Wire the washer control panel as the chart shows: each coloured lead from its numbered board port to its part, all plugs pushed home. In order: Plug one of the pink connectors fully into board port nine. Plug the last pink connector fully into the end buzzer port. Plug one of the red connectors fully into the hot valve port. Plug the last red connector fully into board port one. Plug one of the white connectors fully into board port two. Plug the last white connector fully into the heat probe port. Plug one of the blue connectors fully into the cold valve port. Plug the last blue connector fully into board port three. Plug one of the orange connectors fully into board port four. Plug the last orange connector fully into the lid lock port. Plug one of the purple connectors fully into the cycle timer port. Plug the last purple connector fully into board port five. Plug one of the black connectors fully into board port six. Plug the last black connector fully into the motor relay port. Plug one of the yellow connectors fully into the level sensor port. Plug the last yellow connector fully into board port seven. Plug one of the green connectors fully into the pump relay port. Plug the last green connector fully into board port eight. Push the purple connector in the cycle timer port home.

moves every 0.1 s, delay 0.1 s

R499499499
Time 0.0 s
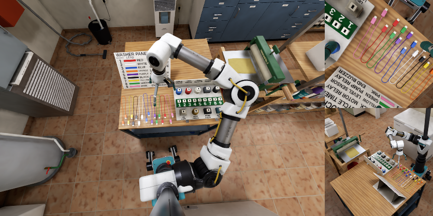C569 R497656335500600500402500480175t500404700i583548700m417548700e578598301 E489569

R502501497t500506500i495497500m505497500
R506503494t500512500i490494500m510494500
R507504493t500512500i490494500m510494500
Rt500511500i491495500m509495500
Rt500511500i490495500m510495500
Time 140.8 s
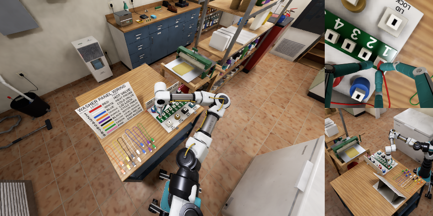C556 R497703369499600499425498434012t500480699i507505700m492504699e587636348 E429556

R501507499
R501509500
R501512500
R501515501i502501501m499502502
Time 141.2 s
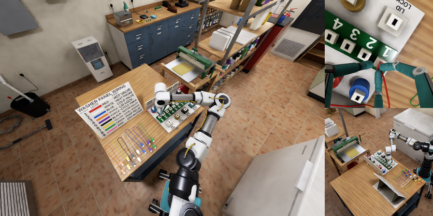C556 R497704369498600499425498434010t500480699i507503699m493503698e587636348 E429556

R501514501i502502502m499503502
Ri501502502m499503502
R501507499i500502502
R500502499i499502502
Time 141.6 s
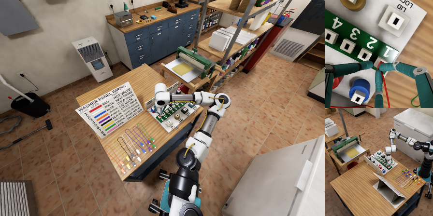C556 R496706371497600499425498434010t500480699i506503698m494504698e587636349 E429556

R500500499
hold
Ri503501502m497501502
Ri504501502m495501502
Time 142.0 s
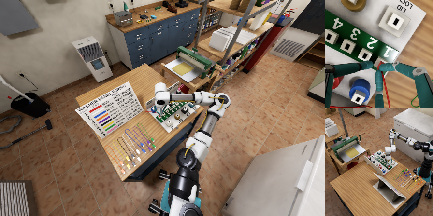C556 R497705370498600498425498434010t500480699i506504699m494504699e587636348 E429556

Ri505501502m494500502
Ri505501502m493501502
R501496498i512507500m488507500
R500487499t500494500i519511500m481511500
R498472495500501500500t500491500i523513499m480513499
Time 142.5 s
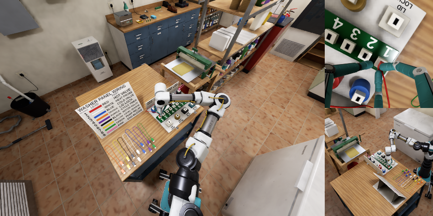C556 R497705370498600499425498434015t500480699i509505699m490505700e587636348 E429556

R494456489500502501500i510506500m491506500e492507507
R487448477497508502500i501501500m499501500
R478447465493515504500m503498500
R471457455488524503500i497498500
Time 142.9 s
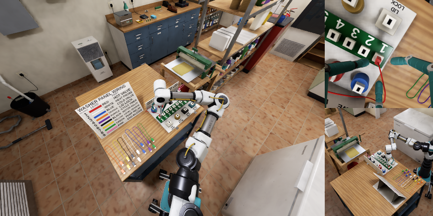C556 R495695367497600498423497436048t500472699i528516699m473516699e586637349 E429556

R467473449483531502500m501499500
R466489448480535498500
R467500450477537494500
R467504451477537488500
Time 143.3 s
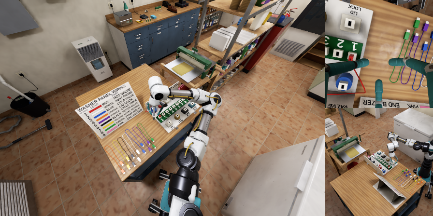C556 R485684352493599485408487462045t500471699i525514699m475514699e578641354 E429556

R466506452477536483500
R466507453479533478500
R466507454481531473500
R467507455485529469500
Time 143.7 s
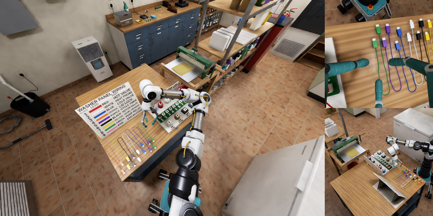C556 R475686335498593463400498503044t500471699i525514699m475514699e563648361 E429556

R467506455489527465500e420540511
R467506456494525462500e417533504
R468506456498522460500e422517500
R469510456502520460500e425506495
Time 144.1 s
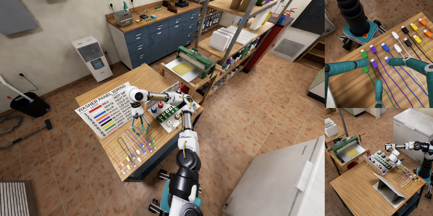C556 R466688320516584448411535530044t500471699i525514699m475514699e539661365 E429556

R470517457506517461500e431497492
R473527461508514467500e442500490
R478539468507510476500e456507490
R484548476505506485500
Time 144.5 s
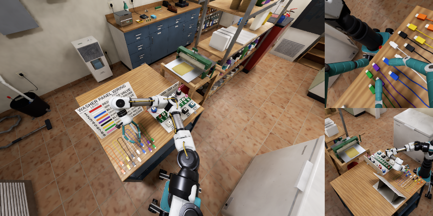C556 R458692307540574446441566547044t500471699i525514699m475514699e515662363 E429556

R490552483
R493550487
R495543489
R497532492
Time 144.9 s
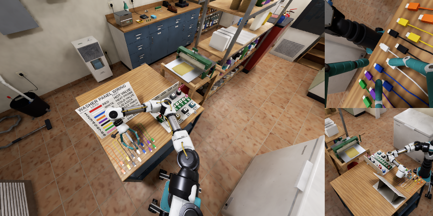C556 R454707301548570447453571552044t500471699i525514699m475514699e508667361 E429556

hold
R500508497
hold
hold
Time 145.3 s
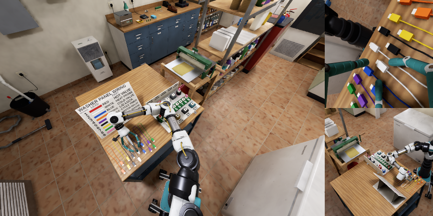C556 R453716299547570447453571552044t500471699i525514699m475514699e508671360 E429556

hold
R501501498t500502500i498499500m502499500
R502504497t500505500i496498500m504498500
R504507495
R505510494t500505500i496498500m504498500
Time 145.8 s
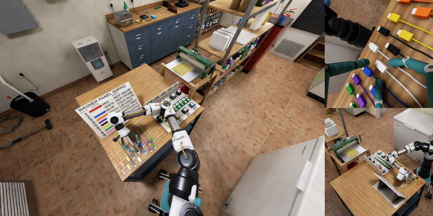C556 R453717299547570447453571553040t500474699i523513699m477513699e508671360 E429556

R504511495t500505500i497498500m504498500
R503510497i497498500
R502507498t500504500i497498500m503498500
R501504498t500504500i497499500m503498500
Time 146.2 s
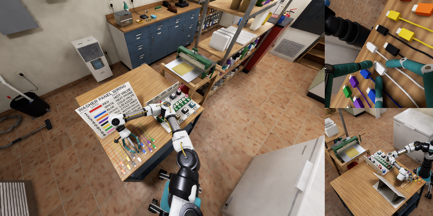C556 R454720297547570447453571553029t500480699i519510699m482510699e509672360 E429556

R501503498t500504500i496500501m504499501
Rt500504500i496501501
Rt500504500i496501501m504500501
Rt500504500i495501500m505500500
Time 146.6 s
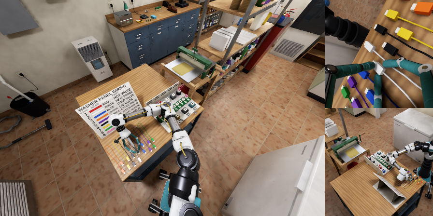C556 R454721297547571447453571553019t500485699i516506699m485506699e509673360 E429556

Rt500504500m505500500
Rt500504500i499503500m501502500
Rt500504500i499504501
Rt500504500
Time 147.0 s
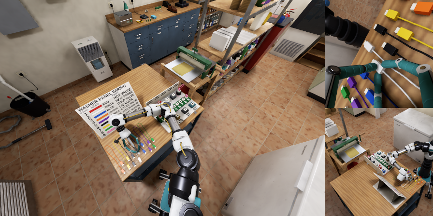C556 R454721297547571447453571553012t500490699i514504699m488505699e509673360 E429556

Rt500501500i500504501
Rt500505498i492499498m508497498
R502501499t500511495i485495495m515493494
Rt500515494i480492493m521490492
hold
Rm519491492
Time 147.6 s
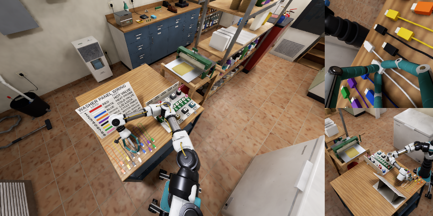C556 R454721297547570447453571552007t500495698i513504698m489504699e509673360 E429556

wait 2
R502489499
R503476501
R506455507499499502500
R511439514498498505500
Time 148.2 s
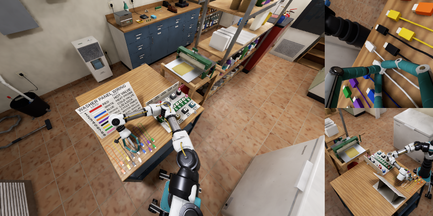C556 R455719297547570447453571552005t500498697i513504699m490504699e509672360 E429556

R516428522495497508500
R522426529493496512500
R529435538489493520500
R535449546486489528500
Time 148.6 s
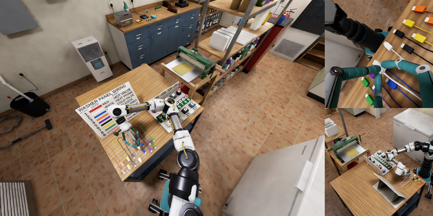C556 R458699304543572445447569548005t500498697i513504699m490504699e515664363 E429556

R540468551485486535500
R541482552486484539500
R541492552489483542500
R540496551493482543500
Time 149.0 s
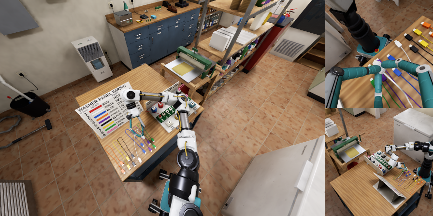C556 R468687318525574438420553530005t500498697i513504699m490504699e538658365 E429556

R540498551498482543500
R540498551503481543500e578472476
R541498551507481543500
R541498551511480542500
